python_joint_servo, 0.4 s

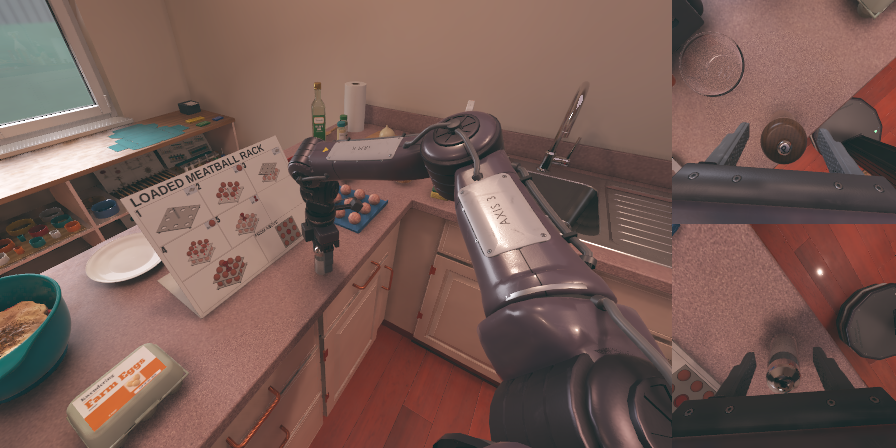R joints 107 39 -130 66 -68 23 42, 586 -362 50, 0 0 -100, -97 25 0, 69. L joints 35 128 -43 137 -48 19 -86, 330 389 140, 26 -14 -96, -48 -88 0, 83. Torso joints 771. Base. Head -37 37. Camera 124 -52 582, 63 -48 -61, -61 -80 0
right.servo_j([1.872, 0.683, -2.266, 1.159, -1.194, 0.409, 0.729])
right.gripper.move(0.069)
left.servo_j([0.610, 2.240, -0.749, 2.387, -0.835, 0.333, -1.503])
left.gripper.move(0.083)
torso.move(0.771)
base.move(0.000, 0.000, 0.000)
head.move(-0.650, 0.650)

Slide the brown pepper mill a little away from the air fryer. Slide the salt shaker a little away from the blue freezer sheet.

right.servo_j([1.875, 0.680, -2.268, 1.159, -1.195, 0.412, 0.722])
right.gripper.move(0.033)
left.servo_j([0.608, 2.238, -0.742, 2.385, -0.839, 0.333, -1.501])
left.gripper.move(0.043)
